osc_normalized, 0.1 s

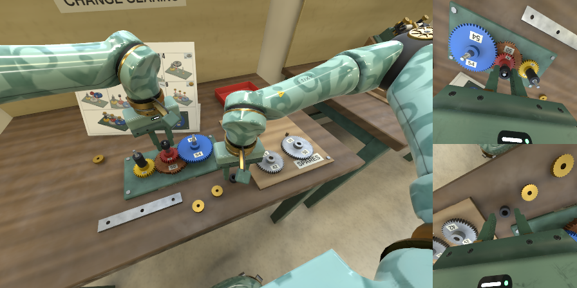R 411 -155 26, 0 0 -100, 16 99 0, 40. L 529 7 96, 0 -1 -100, -19 98 -1, 24. Base. Camera 218 -28 412, 62 -23 -75, -35 -94 0

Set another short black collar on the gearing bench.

[0.005, 0.008, 0.126, 0.000, 0.000, 0.000, 0.28, 0.025, 0.035, 0.065, 0.000, 0.000, 0.000, 0.68, 0.000, 0.000, 0.000]
